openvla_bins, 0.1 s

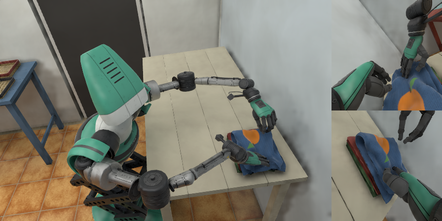R 349 261 1057, 7 81 59, 87 -34 35, 45, tips 55 89 73, 27 144 97, 4 154 102, -18 146 97, -40 123 85. L 438 87 1082, 24 90 36, -30 -29 91, 6, tips 15 -37 125, 21 -57 126, 4 -58 125, -12 -58 122, -27 -59 109. Base. Camera 1751, -11 -76 -65

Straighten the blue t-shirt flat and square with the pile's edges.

128 128 128 128 128 128 118 128 128 128 128 128 128 128 128 128 128 128 128 128 128 128 124 123 135 124 132 131 15 128 128 128 128 128 128 128 128 128 128 128 128 128 128 128 128 128 128
